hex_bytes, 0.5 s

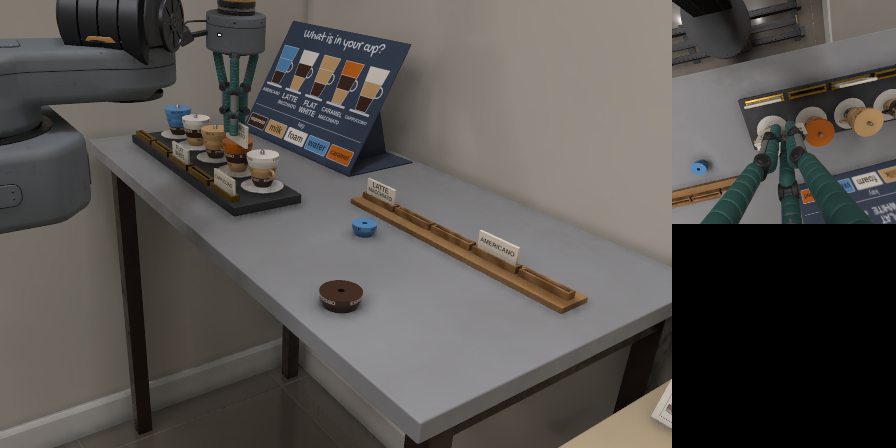R -169 310 1147, -3 100 4, -91 -5 41, 10. Base. Camera 444, 2 39 92, 100 -5 0

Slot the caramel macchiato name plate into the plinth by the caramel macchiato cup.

7F2B7DA647E27E281FFF7800800800
